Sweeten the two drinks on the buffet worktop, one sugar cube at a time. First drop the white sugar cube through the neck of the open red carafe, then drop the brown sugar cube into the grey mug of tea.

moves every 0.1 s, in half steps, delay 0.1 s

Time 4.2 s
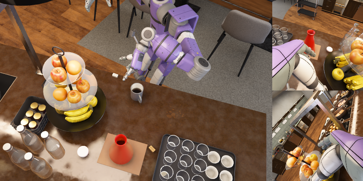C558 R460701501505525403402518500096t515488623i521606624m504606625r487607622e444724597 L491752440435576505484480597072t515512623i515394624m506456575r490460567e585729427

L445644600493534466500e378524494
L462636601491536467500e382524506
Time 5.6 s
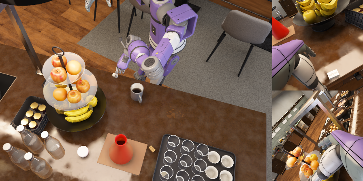C558 R460701501505525403402518500096t515488623i521606624m504606625r487607622e444724597 L486811483482598512535495594072t515512623i515394624m506456575r490460567e531742435

hold
L496504499500502500500t500495501i500504501
L492510501t500490501i500510501
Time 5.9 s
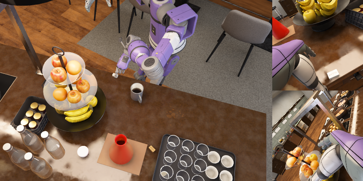C558 R460701501505525403402518500096t515488623i521606624m504606625r487607622e444724597 L486811483482598512535495594072t515512623i515395624m506456575r490460567e531742436

L492514501t500488501i500512501
L492514501t500489500i500513496
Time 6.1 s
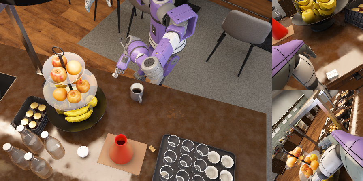C558 R460701501505525403402518500096t515488623i521606624m504606625r487607622e444724597 L485812483482598512536495593061t515505624i516402625m506456575r490460567e531742436

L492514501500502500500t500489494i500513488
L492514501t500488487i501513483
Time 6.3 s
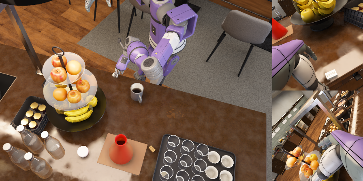C558 R460701501505525403402518500096t515488623i521606624m504606625r487607622e444724597 L484813483483598512536495593049t515498624i516412623m506456575r490460567e530743436

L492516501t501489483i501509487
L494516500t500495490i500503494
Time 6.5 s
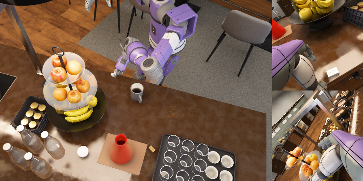C558 R460701501505525403402518500096t515488623i521606624m504606625r487607622e444724597 L483815483483598512536495593035t516489616i516421611m506456575r490460567e530744436

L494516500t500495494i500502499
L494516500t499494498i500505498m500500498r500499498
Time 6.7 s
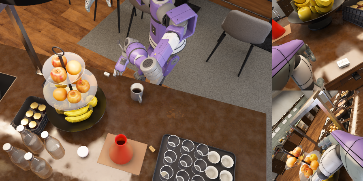C558 R460701501505525403402518500096t515488623i521606624m504606625r487607622e444724597 L482817483483598512536495593031t516485609i516423608m506456575r490460567e529745437

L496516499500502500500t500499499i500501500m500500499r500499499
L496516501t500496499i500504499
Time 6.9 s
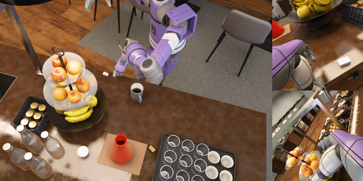C558 R460701501505525403402518500096t515488623i521606624m504606625r487607622e444724597 L482818483483598512536495593026t516482607i516426607m506456574r490460566e529746437

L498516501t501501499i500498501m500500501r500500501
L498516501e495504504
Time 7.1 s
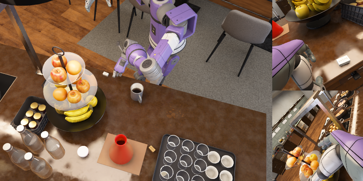C558 R460701501505525403402518500096t515488623i521606624m504606625r487607622e444724597 L481820484483598512537495593025t516481607i516426607m506456574r490459566e529747437

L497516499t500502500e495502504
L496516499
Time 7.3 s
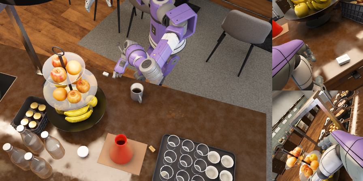C558 R460701501505525403402518500096t515488623i521606624m504606625r487607622e444724597 L481822483483598512537495593027t517482606i516424608m506456574r490459566e529748438

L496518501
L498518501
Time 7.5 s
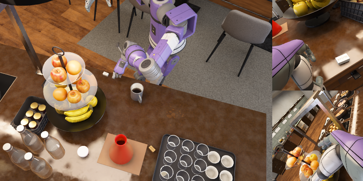C558 R460701501505525403402518500096t515488623i521606624m504606625r487607622e444724597 L481823483483598512537495593028t516482607i516424608m506456574r490459566e528748438

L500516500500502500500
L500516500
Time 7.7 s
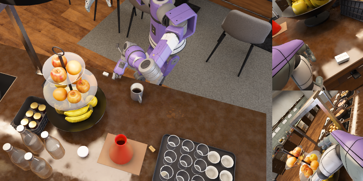C558 R460701501505525403402518500096t515488623i521606624m504606625r487607622e444724597 L480825484483598512537495593028t516483607i516424608m506456574r490459566e528749439

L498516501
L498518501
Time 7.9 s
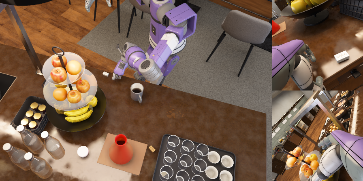C558 R460701501505525403402518500096t515488623i521606624m504606625r487607622e444724597 L480827484483598513538495592028t516483607i516424608m506456574r490459566e528750439

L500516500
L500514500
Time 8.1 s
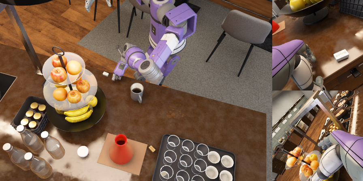C558 R460701501505525403402518500096t515488623i521606624m504606625r487607622e444724597 L480829484483598513538495592028t516483607i516424608m506456574r490459566e528751439

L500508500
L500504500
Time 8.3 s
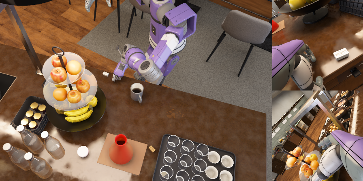C558 R460701501505525403402518500096t515488623i521606624m504606625r487607622e444724597 L480830484483598513538495592028t516483607i516424608m506456574r490459566e528752439

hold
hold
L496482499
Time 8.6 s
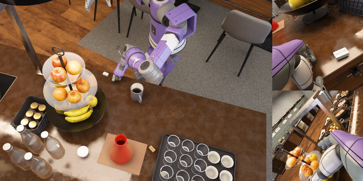C558 R460701501505525403402518500096t515488623i521606624m504606625r487607622e444724597 L480830484483598513538495592028t516483607i516424608m506456574r490459566e528753440

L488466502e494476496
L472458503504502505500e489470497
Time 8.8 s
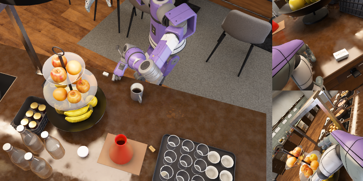C558 R460701501505525403402518500096t515488623i521606624m504606625r487607622e444724597 L480828484483598513538495592028t516483607i516424608m506456574r490459566e528752439

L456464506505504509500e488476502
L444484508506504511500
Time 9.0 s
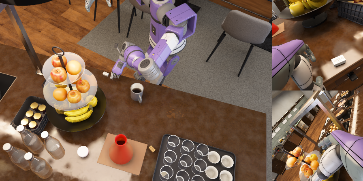C558 R460702501505525403402518500096t515488623i521606624m504606625r487607622e444724597 L476824484481597514539494592028t516483607i516424608m506456574r490459566e527749439

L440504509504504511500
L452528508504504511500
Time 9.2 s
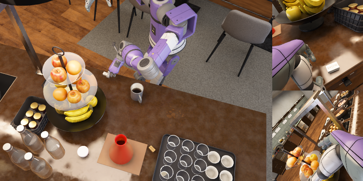C558 R460701501505525403402517500096t515488623i521606624m504606625r487607622e444724597 L470823485477596516540494591028t516483607i516424608m506456574r490459566e526748440

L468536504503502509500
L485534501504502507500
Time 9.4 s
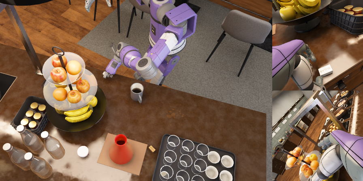C558 R460701501505525403402518500096t515488623i521606624m504606625r487607622e444724597 L465826486474595517542495591028t516483607i516424608m506456574r490459566e524750441

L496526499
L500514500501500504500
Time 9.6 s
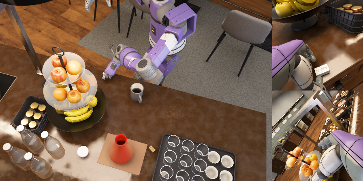C558 R460701501505525403402518500096t515488623i521606624m504606625r487607622e444724597 L464829486473594519542494590028t516483607i516424608m506456574r490459566e524753442

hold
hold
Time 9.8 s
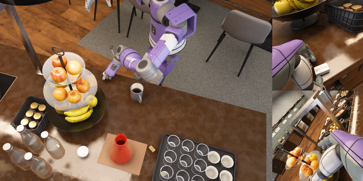C558 R460701501505525403402518500096t515488623i521606624m504606625r487607622e444724597 L464830486472594519542494590028t516483607i516424608m506456574r490459566e525754442

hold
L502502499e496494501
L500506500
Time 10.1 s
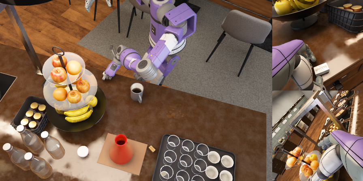C558 R460701501505525403402518500096t515488623i521606624m504606625r487607622e444724597 L464830486471594519542494590028t516483607i516424608m506456574r490459566e525754442

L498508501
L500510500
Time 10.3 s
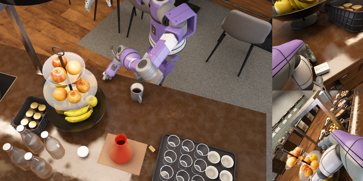C558 R460701501505525403402518500096t515488623i521606624m504606625r487607622e444724597 L464831486471594519542495590028t516483607i516424608m506456574r490459566e524753442

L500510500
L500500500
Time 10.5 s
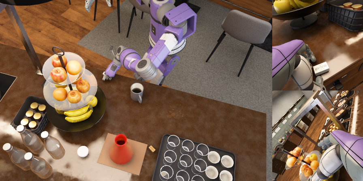C558 R460701501505525403402518500096t515488623i521606624m504606625r487607622e444724597 L464832486471594519542494590028t516483607i516424608m506456574r490459566e524754442

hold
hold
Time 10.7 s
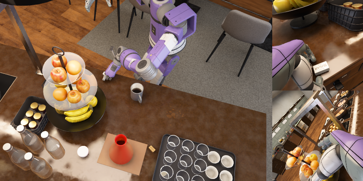C558 R460701501505525403402518500096t515488623i521606624m504606625r487607622e444724597 L464832486471594519542494590028t516483607i517424608m506456574r490459566e524754443

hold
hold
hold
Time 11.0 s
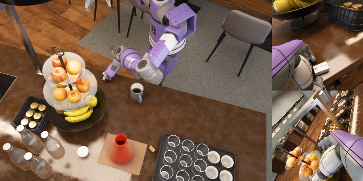C558 R460701501505525403402518500096t515488623i521606624m504606625r487607622e444724597 L464832486471594519542494590028t516483607i516424608m506456574r490459566e524754442

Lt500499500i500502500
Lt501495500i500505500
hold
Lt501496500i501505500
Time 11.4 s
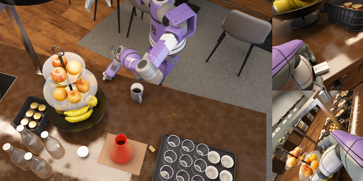C558 R460701501505525403402518500096t515488623i521606624m504606625r487607622e444724597 L464832486471594519542494590025t516481607i516426608m506456574r490459566e524754442

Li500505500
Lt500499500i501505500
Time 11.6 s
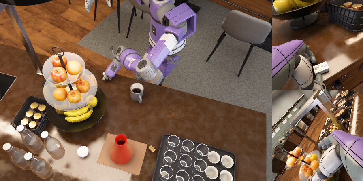C558 R460701501505525403402518500096t515488623i521606624m504606625r487607622e444724597 L464832486471594519542494590021t517478607i517429608m506456574r490459566e524754442

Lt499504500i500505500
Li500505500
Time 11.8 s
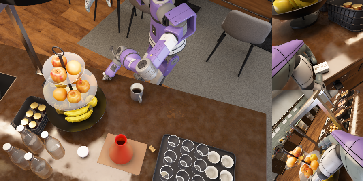C558 R460701501505525403402518500096t515488623i521606624m504606625r487607622e444724597 L464832486471594519542494590018t517477607i517432608m506456574r490459566e524754442

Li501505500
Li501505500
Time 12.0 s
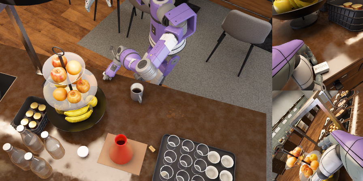C558 R460701501505525403402518500096t515488623i521606624m504606625r487607622e444724597 L464832486471594519542494590020t516480607i517435608m506456574r490459566e524754442

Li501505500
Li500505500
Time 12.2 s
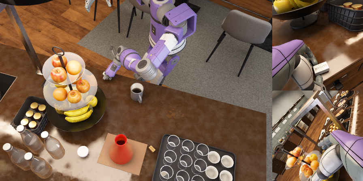C558 R460701501505525403402518500096t515488623i521606624m504606625r487607622e444724597 L464832486471594519542494590019t516481607i518438608m506456574r490459566e524754442

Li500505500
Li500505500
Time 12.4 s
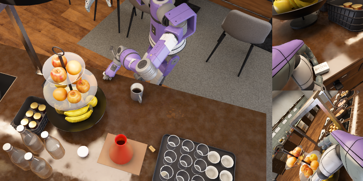C558 R460701501505525403402518500096t515488623i521606624m504606625r487607622e444724597 L464832486471594519542494590018t516481607i518441608m506456574r490459566e524754442

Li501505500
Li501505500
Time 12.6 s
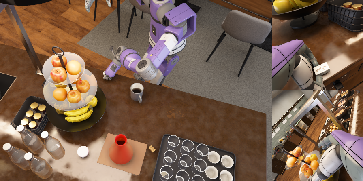C558 R460701501505525403402518500096t515488623i521606624m504606625r487607622e444724597 L464832486471594519542494590016t516481607i518444608m506456574r490459566e524754442

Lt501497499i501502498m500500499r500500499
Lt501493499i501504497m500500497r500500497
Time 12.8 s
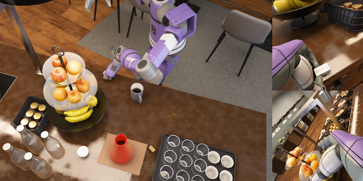C558 R460701501505525403402518500096t515488623i521606624m504606625r487607622e444724597 L464832486471594519542494590015t516481607i519447609m506456574r490459566e524754442

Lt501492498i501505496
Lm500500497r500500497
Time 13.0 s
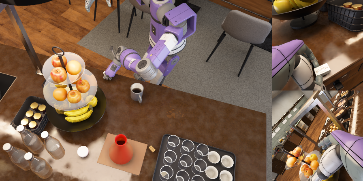C558 R460701501505525403402518500096t515488623i521606624m504606625r487607622e444724597 L464832486471594519542494590012t517479606i520447608m506456573r490459565e524754442

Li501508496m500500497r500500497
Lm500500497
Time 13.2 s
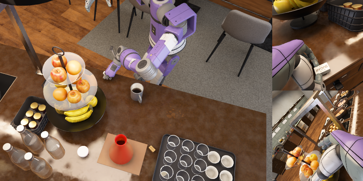C558 R460701501505525403402518500096t515488623i521606624m504606625r487607622e444724597 L464832486471594519542494590011t517476607i520445608m506456571r490459563e524754442

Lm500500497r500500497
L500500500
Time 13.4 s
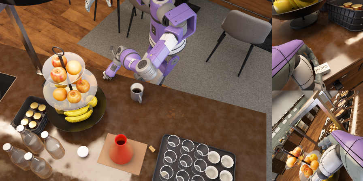C558 R460701501505525403402518500096t515488623i521606624m504606625r487607622e444724597 L464831486471594519542495590011t517476607i520445609m506456569r490459561e524754442

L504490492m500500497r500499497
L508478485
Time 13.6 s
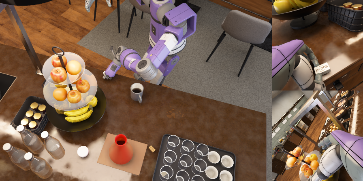C558 R460701501505525403402518500096t515488623i521606624m504606625r487607622e444724597 L464831486471594519542494590011t517476607i520445609m506456567r490459560e524754442

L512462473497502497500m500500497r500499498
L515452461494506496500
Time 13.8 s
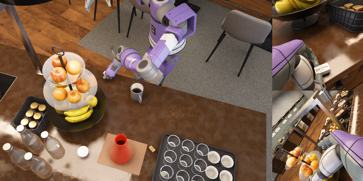C558 R460701501505525403402518500096t515488623i521606624m504606625r487607622e444724597 L465829485471594519542494590010t517476607i520445609m506456566r490459558e526753441

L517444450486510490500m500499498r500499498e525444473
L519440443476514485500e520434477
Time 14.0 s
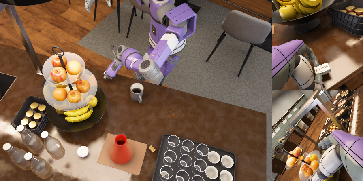C558 R460701501505525403402518500096t515488623i521606624m504606625r487607622e444724597 L466825481473595518544496590010t517476607i520445609m506456564r490458557e529749438

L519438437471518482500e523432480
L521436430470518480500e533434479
